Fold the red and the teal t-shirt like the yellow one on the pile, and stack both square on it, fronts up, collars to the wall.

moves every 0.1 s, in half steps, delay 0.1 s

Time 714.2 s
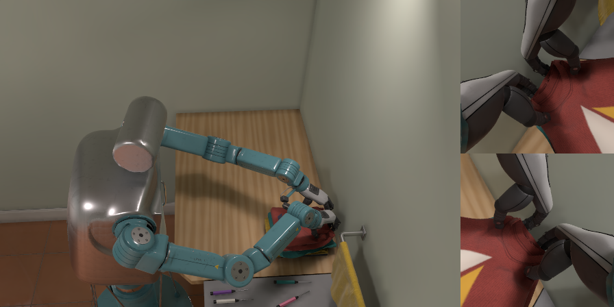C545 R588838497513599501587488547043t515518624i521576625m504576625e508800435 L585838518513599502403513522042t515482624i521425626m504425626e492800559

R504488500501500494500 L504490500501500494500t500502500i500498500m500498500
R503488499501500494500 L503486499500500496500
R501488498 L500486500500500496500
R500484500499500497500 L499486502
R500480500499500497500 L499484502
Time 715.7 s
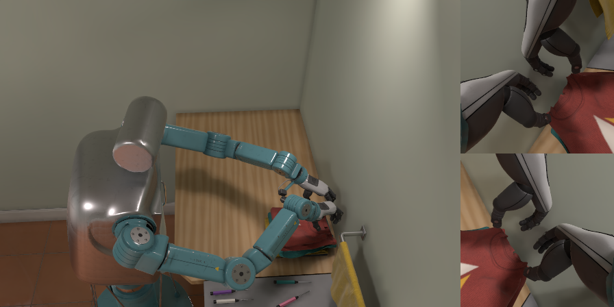C545 R588826497521598502586481547046t515517624i521577625m504578625e509798431 L584827519521598502404520522046t515484624i521423626m504423626e492798563

R497496498t501498500i500502500m500501500 L497494501t500502500i500498500m500499500
R493488496 L493486500
R490482494t500497500i500504500m500503500 L489480503500502500500t500503500i500497500m500497500
R488480493501498503500 L485478505
R487478490t500496500i500504500m500504500 L484478507t500504500i500496500m500496500
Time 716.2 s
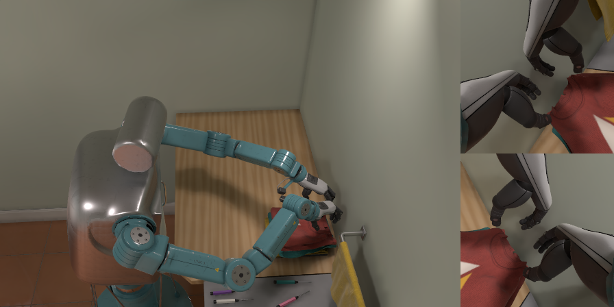C545 R586824496521598502586481548050t515515624i521580625m504579625e509798429 L583824519521598502405520523050t515486624i521420626m504421626e492798565

R486478488 L484478507501502503500
R482480487t500495500i500504500m500504500 L482478508t500504500i500496500m500496500
R479482488499500502500m500503500 L477480508t500504500i500497500m500496500
R477486487t500496500i500504500m500504500 L475488511500502500500t500504500i500496500m500496500
R477488487500498500500t500496500i500504500m500504500 L475492511501504498500t500504500i500496500m500496500
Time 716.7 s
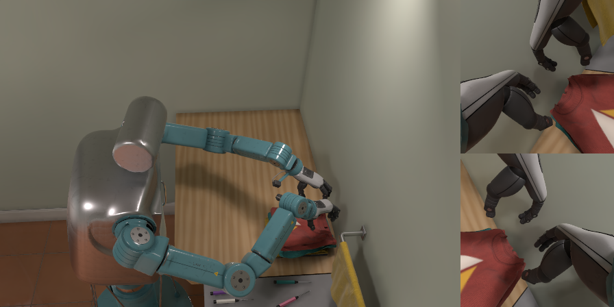C545 R581819493519598502586482548060t515509624i521584625m504584625e509797424 L578818521520598502405519524060t515491624i521416626m504415626e491798570

R477492484501498498500t500496500i500504500m500504500 L472492512t500504500i500496500m500496500
R473494482501498498500t500495500i500504500m500505500 L471492511501502498500t501505500i500496500m500495500
R471494481500498496500i500504500 L469494514502502497500t501505500i500496500m500496500
R471494481t500495500i500505500m500505500 L469494514t500505500i500495500m500495500
R471496481499500497500 L468496516501502498500t500505500i500495500m500496500e486506533
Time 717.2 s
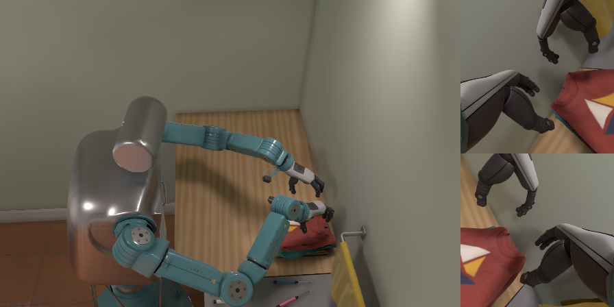C545 R575816488522598503584479549072t515503624i521591625m504591625e506800417 L570816524523597503406521527073t515497624i521409626m504409626e487801577

R471494481499500497500t500495500i500505500m500505500e490502469 L468496516501504498500t500505500i500495500m500495500
R470496483499498497500t500496500e490500469 L466496515501504498500t500505500i500496500m500495500
R471496481499498497500t500495500i500505500m500505500 L467496513499502497500t500504500i500496500m500495500
R471498481501498498500t500496500 L469498514501502498500t500505500i500495500m500495500
R473498482501498498500t500495500i500504500m500505500 L470498515502502497500
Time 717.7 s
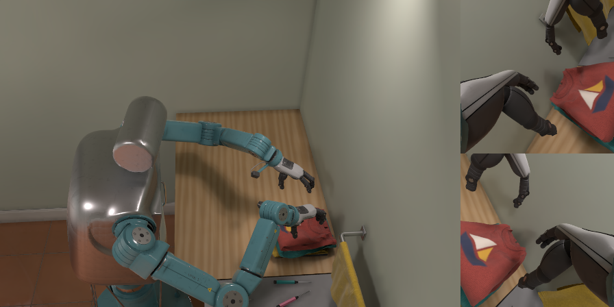C545 R567815484525597503583477550086t515496624i521598625m504597625e503801409 L562815528525597503407523529088t515505624i521402626m504402626e483803585

R473500482i500503500m500504500 L469500514t500504500i500497500m500496500
R475500483499500497500t500497500i500503500m500504500 L471500514501502498500
R476498486t501497499i500503500m501504500 L474500513501502498500t500503499i500498499m500497499
R477500487499500497500 L475500511
R483500490i500501500 L481500510500502500500m500498500
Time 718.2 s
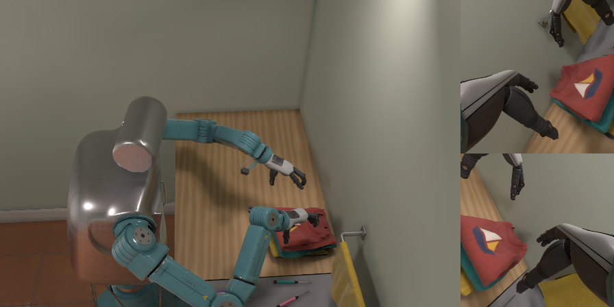C545 R561815479527596503583475551096t515490624i521604625m504603625e500803403 L554815532527596504408525531096t515510624i521399626m504397625e478805591

Rm500501500
hold
hold
hold
B499500500
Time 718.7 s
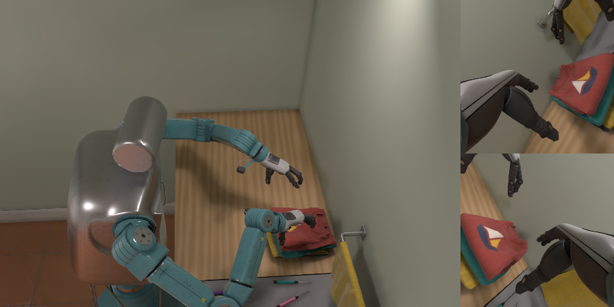C545 R559815478527596503582475551096t516490623i521604625m504604625e500803402 L553815533527596503408525532096t515510623i521400626m504395625e477805592

B491500500
B478500500
B463500500
B452500500
B445500500
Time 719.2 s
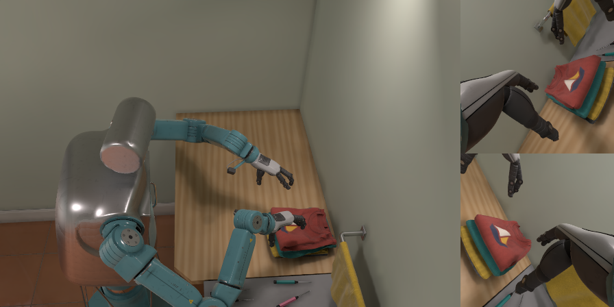C545 R545815477527596503582475551096t516490623i521604625m504605625e485803400 L538815531527596503408525532096t515510623i521400626m504395625e463805590

B443500499
B446500499
B454500500
B467500500
R504502500 B482500500
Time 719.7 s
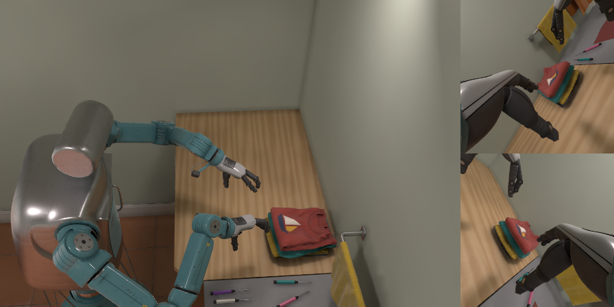C545 R518815473528596503582475551096t516490623i521604625m504605625e459803397 L511814527528596503409525532096t515510623i521400626m504395625e436805586

L504504500500500500500
hold
L502502501
hold
hold
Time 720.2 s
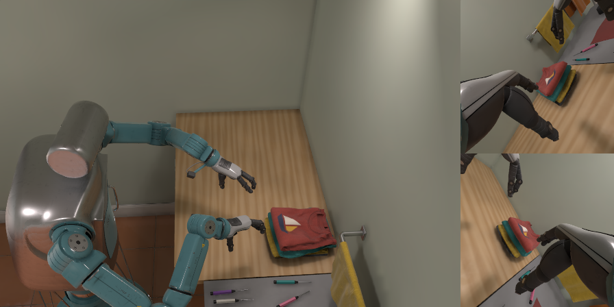C545 R517815472527596503582475551096t516490623i521604625m504605625e458803396 L511815527528596503409525532096t515510623i521400626m504395625e435805586

hold
hold
hold
hold
hold
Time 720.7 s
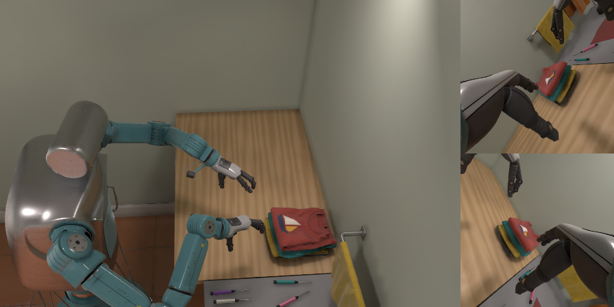C545 R517815472527596503582475551096t516490623i521604625m504605625e457803396 L511815527528596503409525532096t515510623i521400626m504395625e435805586

hold
hold
hold
hold
hold
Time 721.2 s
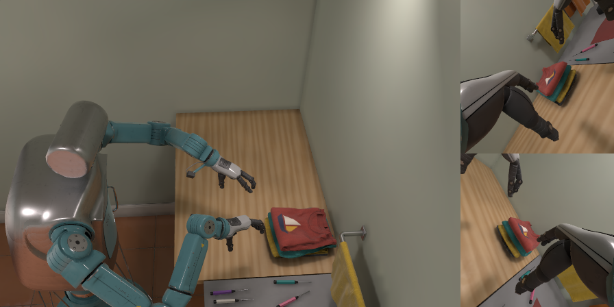C545 R517815472527596503582475551096t516490623i521604625m504605625e457803396 L511815527528596503409525532096t515510623i521400626m504395625e435805586

done
